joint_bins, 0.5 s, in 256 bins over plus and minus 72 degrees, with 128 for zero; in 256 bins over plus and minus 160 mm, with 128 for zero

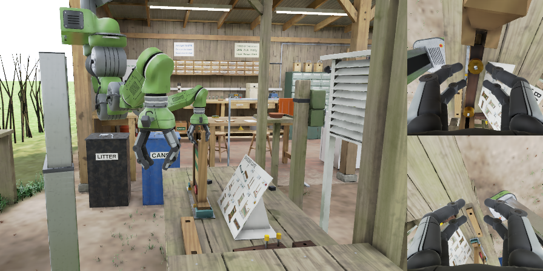R joints 83 8 86 20 118 152 -114, 140 -675 1138, 1 0 -100, -85 53 -1, 34, tips 19 -25 147, 18 25 147, -18 24 146, -18 -25 147. L joints -12 11 55 43 127 139 -50, 570 90 1026, 0 0 -100, 99 -16 0, 41, tips 18 26 146, 18 -31 147, -18 -24 147, -18 24 147. Torso joints 831. Base. Camera -76 -1495 1364, 38 91 -18, 92 -39 1

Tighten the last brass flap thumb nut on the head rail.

128 128 129 128 128 128 128 69 128 128 128 128 128 128 128 128 128 128 128 128 128 130 123 131 128 129 146 67 128 127 128 128 129 128 128 128 128 128 128 128 128 128 128 128
